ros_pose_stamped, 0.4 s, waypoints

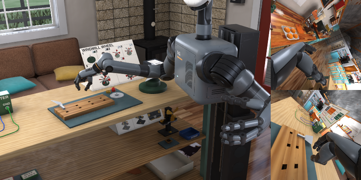R 541 -525 118, 25 -16 -96, 96 -9 26, 23, tips 17 27 124, 25 66 125, 6 67 125, -13 41 66. L 235 530 408, 89 -45 -1, -42 -84 34, 96, tips 17 13 122, 29 -106 124, 6 -107 125, -18 -107 121. Base. Camera 623 1163 772, -21 -90 -38, -97 24 -3
right_pose: {position: {x: 0.5409, y: -0.5254, z: 0.1184}, orientation: {x: 0.737, y: 0.660, z: 0.040, w: 0.144}}
right_gripper: {position: 0.0227}
right_thumb: {thumb_x: 0.0167, thumb_y: 0.0274, thumb_z: 0.1237}
right_index: {index_x: 0.0253, index_y: 0.0662, index_z: 0.1247}
right_middle: {middle_x: 0.0056, middle_y: 0.0669, middle_z: 0.1249}
right_ring: {ring_x: -0.0131, ring_y: 0.0406, ring_z: 0.0663}
left_pose: {position: {x: 0.2351, y: 0.5296, z: 0.4083}, orientation: {x: 0.708, y: -0.043, z: 0.647, w: 0.279}}
left_gripper: {position: 0.0960}
left_thumb: {thumb_x: 0.0168, thumb_y: 0.0126, thumb_z: 0.1220}
left_index: {index_x: 0.0291, index_y: -0.1059, index_z: 0.1235}
left_middle: {middle_x: 0.0056, middle_y: -0.1069, middle_z: 0.1246}
left_ring: {ring_x: -0.0180, ring_y: -0.1070, ring_z: 0.1210}
base: {forward: 0.0000, left: 0.0000, turn_left: 0.000}

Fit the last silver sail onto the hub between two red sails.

right_pose: {position: {x: 0.6241, y: -0.4868, z: 0.1043}, orientation: {x: 0.598, y: 0.800, z: 0.011, w: 0.048}}
right_gripper: {position: 0.0235}
right_thumb: {thumb_x: 0.0168, thumb_y: 0.0272, thumb_z: 0.1237}
right_index: {index_x: 0.0251, index_y: 0.0661, index_z: 0.1247}
right_middle: {middle_x: 0.0056, middle_y: 0.0665, middle_z: 0.1251}
right_ring: {ring_x: -0.0133, ring_y: 0.0406, ring_z: 0.0664}
left_pose: {position: {x: 0.2353, y: 0.5297, z: 0.4082}, orientation: {x: 0.708, y: -0.043, z: 0.647, w: 0.279}}
base: {forward: 0.0000, left: -0.0001, turn_left: 0.000}
